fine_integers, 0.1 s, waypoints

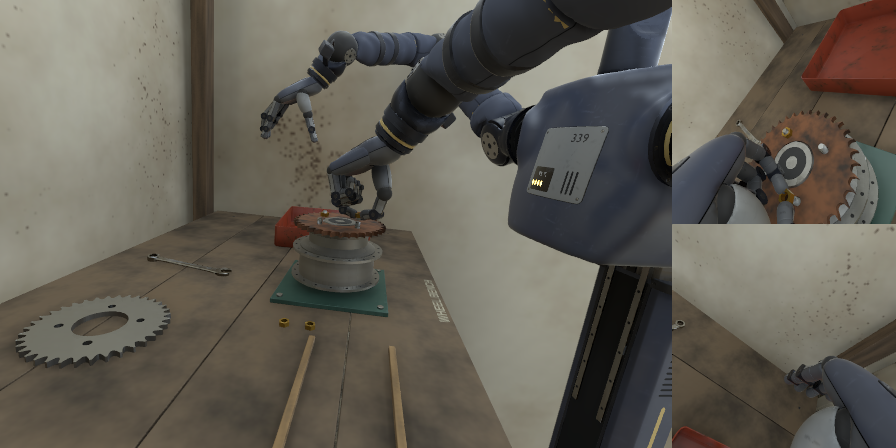R 563 -319 252, 0 0 -100, 98 -21 0, 96, tips 15 -12 123, 21 106 124, 4 106 125, -13 107 122, -28 104 102. L 447 1 128, 0 0 -100, -74 67 0, 1, tips 18 -34 106, 20 -57 108, 7 -44 65, -10 -41 58, -21 -40 52. Base. Camera 546 513 246, -13 -96 -23, -99 11 8
56311,-31948,25169,-24460,-19686,-9,9600,1495,-1204,12306,2111,10565,12424,395,10633,12532,-1254,10669,12162,-2816,10436,10223,44652,72,12780,12784,-28651,-16,91,1788,-3433,10569,1972,-5679,10806,656,-4371,6475,-989,-4069,5769,-2122,-4016,5232,0,0,0

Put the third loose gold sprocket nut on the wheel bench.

56298,-31907,25201,-24475,-19721,-11,9600,1492,-1200,12307,2112,10562,12425,393,10631,12533,-1256,10666,12164,-2816,10434,10224,45881,1894,13523,12744,-28684,-19,0,1857,-4007,10243,2026,-4906,10309,656,-4471,6233,-1046,-4121,5719,-2070,-4002,5237,3,0,-7
